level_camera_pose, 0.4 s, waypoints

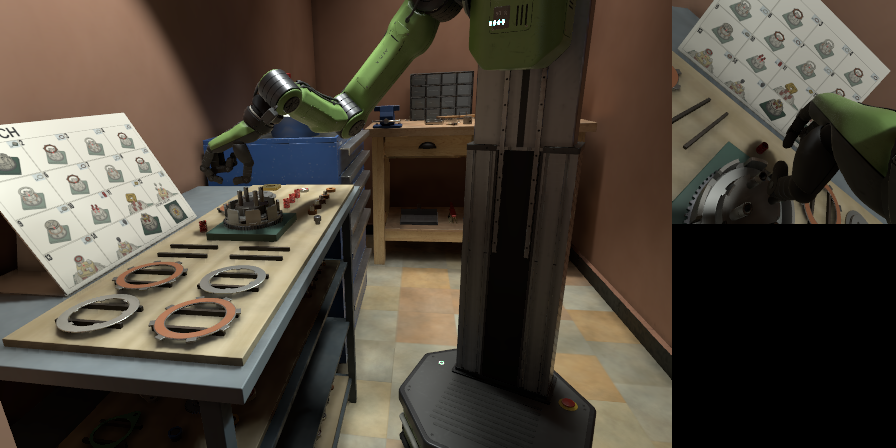R -238 186 870, -12 99 6, -99 -12 7, 11, tips 18 26 107, 19 62 108, 7 44 68, -10 41 60. Base. Camera 1121, -1 31 95, 100 5 0
R441546467488599506401488507011t500500500i500500500m500500500r500500500 B500500500

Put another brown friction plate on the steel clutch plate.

R441544467489599505401488511008t499504500i499502500m500500505r500499504
